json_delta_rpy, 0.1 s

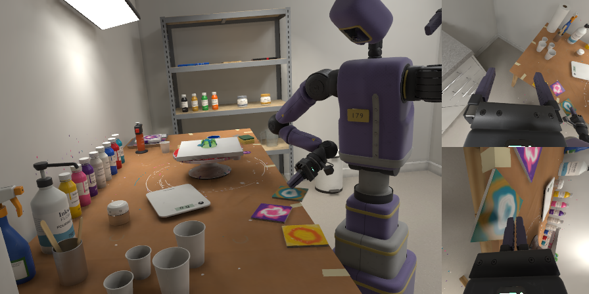R 186 -203 34, 77 -36 -53, 48 -23 85, 3. L 367 234 481, 85 -21 -48, -25 -97 -2, 68. Camera 1080 332 448, -70 -67 -25, -67 74 -8

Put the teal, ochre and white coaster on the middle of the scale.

{"right": {"position": {"x": -14.5, "y": 3.6, "z": 1.3}, "rotation": {"roll": -1.0, "pitch": -2.5, "yaw": 2.4}, "grip": 0.26}}
